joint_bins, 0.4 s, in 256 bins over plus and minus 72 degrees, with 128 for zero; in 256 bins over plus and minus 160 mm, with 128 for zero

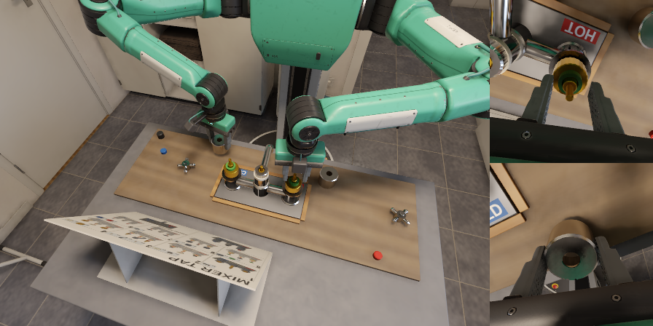R joints 103 43 -117 123 -93 70 93, 466 -175 57, 0 0 -100, -26 -97 0, 53. L joints 95 29 -97 99 -86 85 -100, 581 89 128, 0 0 -100, -19 98 0, 40. Torso joints 658. Base. Camera 993 107 730, -56 -21 -80, -30 95 -4

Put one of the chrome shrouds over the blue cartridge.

138 123 138 120 146 138 125 100 134 136 129 138 133 131 130 171 130 128 128 128
